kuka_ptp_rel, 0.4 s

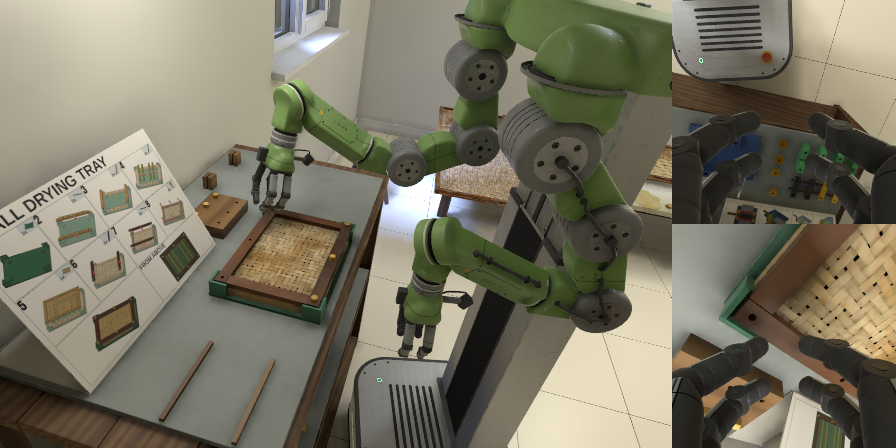R joints -2 -15 69 69 138 140 14, 521 -128 91, 20 21 -96, -50 86 9, 22, tips 18 -19 147, 18 19 147, -18 19 146, -18 -19 146. L joints -4 -46 12 147 120 147 30, 192 191 -9, 0 0 -100, 7 100 0, 35, tips 19 25 146, 18 -25 147, -18 -25 147, -18 25 147. Torso joints 668. Base. Camera 410 785 665, -6 -83 -56, -100 0 10

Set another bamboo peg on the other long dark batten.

R: PTP_REL {A1 0.34, A2 22.76, A3 -10.58, A4 -19.24, A5 6.83, A6 -6.72, A7 -15.43}
R: GRIP(22.4)
L: GRIP(34.9)
